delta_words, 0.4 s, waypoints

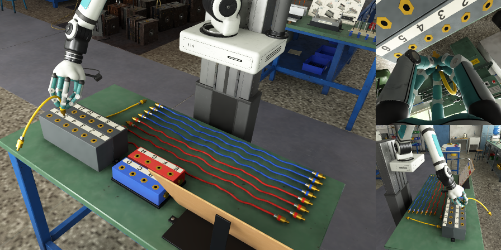R -394 601 953, -21 87 -44, -36 -49 -79, 12, tips 0 -14 142, 11 -6 146, 10 9 146, -10 10 146, -11 -6 147. Base. Camera 798, 4 57 82, 100 -6 0

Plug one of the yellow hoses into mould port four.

R left 1 down 12 away 1 tipaway 0 close 12t500501499i485507491m490489492r511489492l515508491 B500500500
